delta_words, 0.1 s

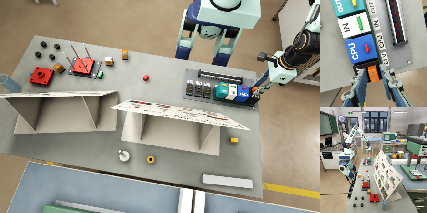R 462 677 382, 0 100 1, 15 -1 99, 28. Base. Camera 778, 5 92 39, 100 -5 0

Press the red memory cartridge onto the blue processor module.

R left 3 up 18 tipaway 0 B500500500
